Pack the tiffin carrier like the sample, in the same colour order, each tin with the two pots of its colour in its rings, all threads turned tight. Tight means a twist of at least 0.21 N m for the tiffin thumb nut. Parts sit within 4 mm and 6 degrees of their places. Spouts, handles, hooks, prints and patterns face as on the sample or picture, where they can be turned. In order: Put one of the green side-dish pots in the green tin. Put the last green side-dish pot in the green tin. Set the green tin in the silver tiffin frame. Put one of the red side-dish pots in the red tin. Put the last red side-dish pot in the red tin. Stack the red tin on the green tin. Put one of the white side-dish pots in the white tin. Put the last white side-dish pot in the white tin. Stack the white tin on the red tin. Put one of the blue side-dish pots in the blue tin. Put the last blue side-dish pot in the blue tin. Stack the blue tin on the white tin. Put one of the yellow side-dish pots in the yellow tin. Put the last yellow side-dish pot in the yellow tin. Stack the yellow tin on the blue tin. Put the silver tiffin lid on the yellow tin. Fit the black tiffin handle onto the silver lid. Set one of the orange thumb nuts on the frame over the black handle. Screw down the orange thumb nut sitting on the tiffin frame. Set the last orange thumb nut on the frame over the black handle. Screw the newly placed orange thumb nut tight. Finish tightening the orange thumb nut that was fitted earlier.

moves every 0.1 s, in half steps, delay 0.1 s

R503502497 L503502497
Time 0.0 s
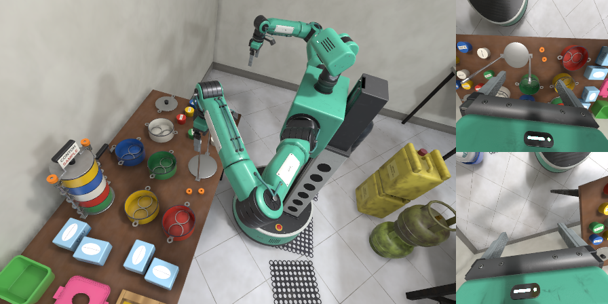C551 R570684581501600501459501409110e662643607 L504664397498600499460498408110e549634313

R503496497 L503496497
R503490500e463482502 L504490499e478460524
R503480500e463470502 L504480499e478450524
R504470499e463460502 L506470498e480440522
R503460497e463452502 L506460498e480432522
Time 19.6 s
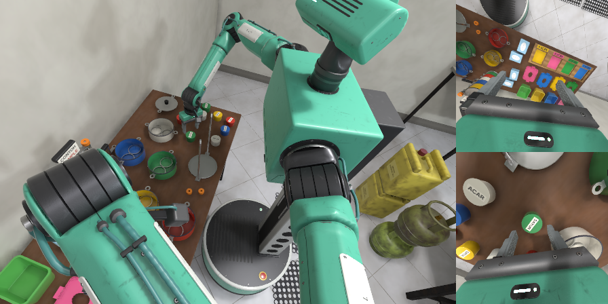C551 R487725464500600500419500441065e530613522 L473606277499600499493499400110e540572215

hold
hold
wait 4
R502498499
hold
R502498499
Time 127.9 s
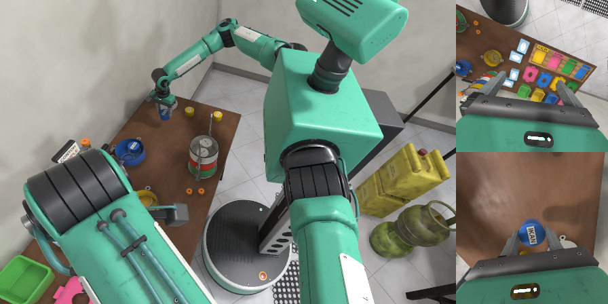C551 R445715468500600500406500533053e519618514 L473606277499600499493499400110e541572215

R424492381500494500500
R425494383500496500500
R427494384501496502500
R426496387500496503500
R429500390498496501500
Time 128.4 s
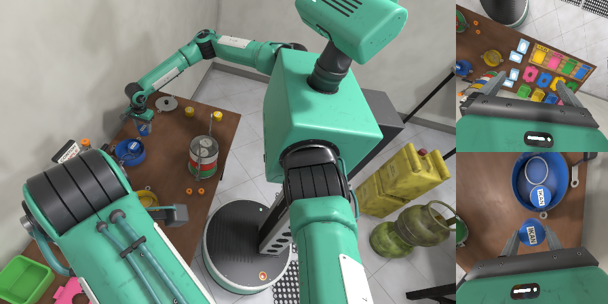C551 R427714440500600500405500530053e496624491 L473606277499600499493499400110e541572215

R438510401
R448516416
R464522441
R479526468
R493524488
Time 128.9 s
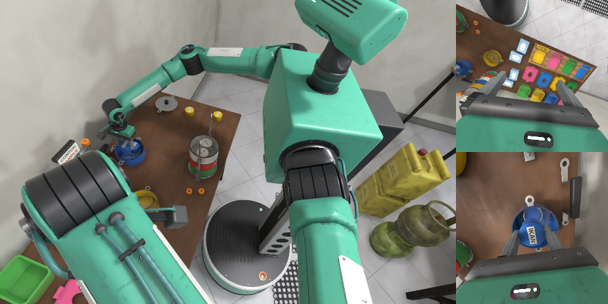C551 R414719421500600500404501529053e486629470 L473606276499600499493499400110e541572215

hold
R501500502
hold
hold
hold
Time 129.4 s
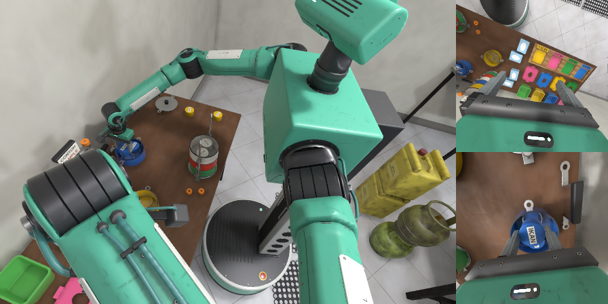C551 R414721420500600500404500529053e486630468 L473606277499600499493499400110e541572215

hold
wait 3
R504498505
hold
hold
hold
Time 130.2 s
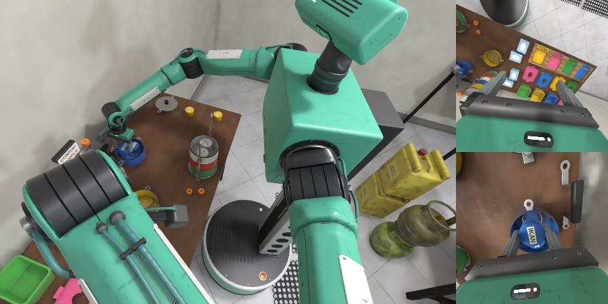C551 R414721420500600500404500529053e486630469 L473606277499600499493499400110e541572215

R503516503
R501536504502500499500
R501550502
R500550500
R501540502
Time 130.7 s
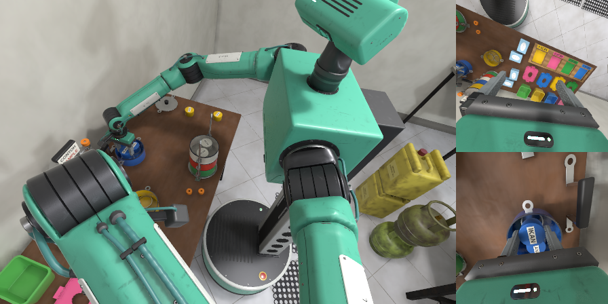C551 R414730421501600500404501529053e486635464 L473606277499600499493499400110e541572215

R503530503
R503520503
R504518502
R503510500
hold
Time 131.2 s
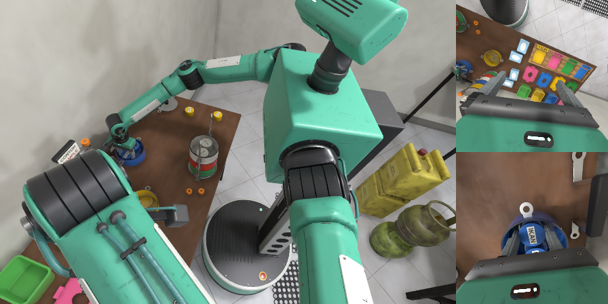C551 R414736421501600500404501529053e486639461 L473606277499600499493499400110e541572215

hold
hold
R503500503500500500511
R503496503
R501478502
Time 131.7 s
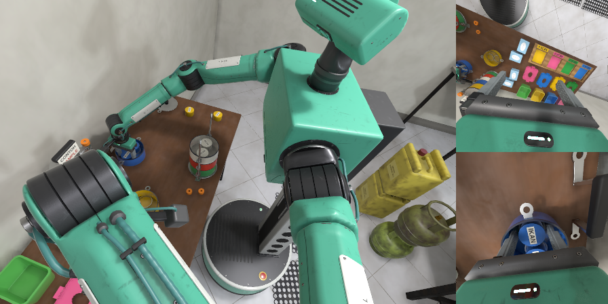C551 R414736421501600501404501529064e486639461 L473606277499600499493499400110e541572215

R501454502
R502426506
R497412515498504501500
R481428542498524501500
R467458567500544500500
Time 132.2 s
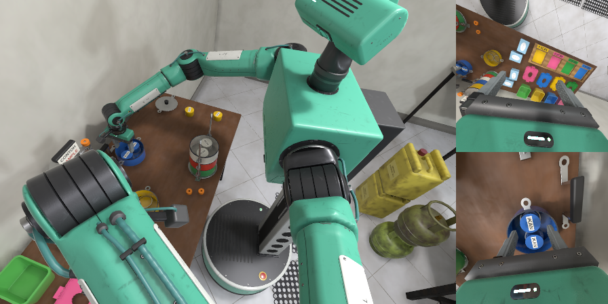C551 R412720424500600500406500535064e486630470 L473606277499600499493499400110e541572215

R465492574499550498500
R469512563500546500500
R479522546500532500500
R487516532501518502500
R496508517
